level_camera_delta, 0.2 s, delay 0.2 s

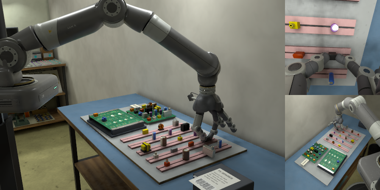R 239 459 1038, 2 100 1, 86 -3 51, 12, tips 0 -19 175, 30 117 163, 0 17 177, -30 115 165. Base. Camera 1301, -1 27 96, 100 3 0

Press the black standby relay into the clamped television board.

R497478502500500500488t500522490i500487509m500466482r500491506 B500500500
